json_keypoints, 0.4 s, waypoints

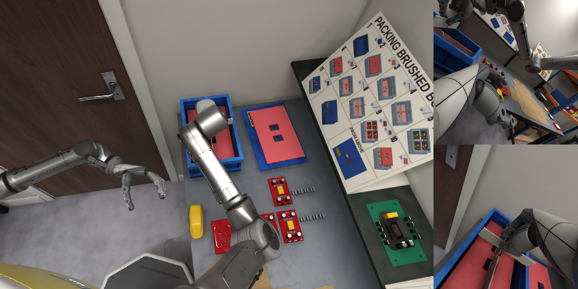R 692 -120 960, 10 3 -100, 91 41 10, 0, tips 17 43 134, 26 57 136, 7 58 136, -11 47 60. L 370 -23 953, -78 -59 -20, -60 80 0, 81, tips 11 -2 134, 24 -100 135, 6 -99 135, -11 -100 132. Base. Camera 187 -297 1766, 47 12 -88, 25 -97 0
{"right": {"points": [680.5, -122.8, 1079.5, 682.9, -123.8, 959.1, 701.0, -115.6, 961.0], "thumb": [17.3, 43.4, 134.3], "index": [25.6, 57.3, 135.8], "middle": [7.3, 57.8, 135.5], "ring": [-10.8, 47.1, 60.0]}, "left": {"points": [463.7, 47.7, 977.4, 339.5, 17.4, 952.8, 400.3, -63.3, 952.8], "thumb": [10.7, -2.5, 133.9], "index": [24.5, -99.9, 135.5], "middle": [6.1, -99.4, 135.1], "ring": [-11.1, -100.5, 131.5]}, "base": [0.0, 0.0, 0.000]}

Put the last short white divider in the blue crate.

{"right": {"points": [680.3, -117.6, 1075.8, 681.8, -123.6, 955.5, 700.1, -115.4, 957.0], "thumb": [16.4, 59.5, 128.3], "index": [23.2, 46.6, 132.0], "middle": [5.7, 50.1, 131.4], "ring": [-10.7, 46.5, 60.4]}, "left": {"points": [464.0, 48.1, 977.2, 339.7, 17.9, 952.6, 400.7, -63.1, 952.7], "thumb": [11.2, -2.4, 133.9], "middle": [6.1, -99.3, 135.1], "ring": [-11.1, -100.3, 131.5]}, "base": [-0.1, -0.1, 0.000]}
